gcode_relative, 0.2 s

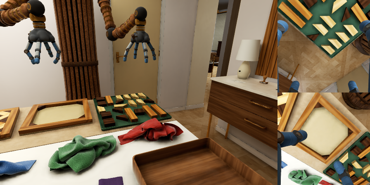R 648 -195 337, -1 0 -100, 10 100 0, 92, tips 0 -62 179, 145 0 158, 0 49 179, -145 0 158. L 680 392 337, 0 0 -100, 0 -100 0, 195, tips 0 110 179, 110 0 179, 0 -110 179, -110 0 179. Base. Camera 1728 -8 466, -89 33 -32, 35 94 1

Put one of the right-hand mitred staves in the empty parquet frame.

T1 G91 G1 X-0.4 Y-1.9 Z-0.1 A0.0 B0.0 C0.0 S70.0
T1 M100 (thumb) 0.0 8.4 0.0
T1 M100 (middle) 0.0 -7.8 0.0
T2 G91 G1 X-0.4 Y-1.9 Z0.9 A0.1 B0.1 C0.0 S195.4
M100 (base) 2.3 5.9 0.1
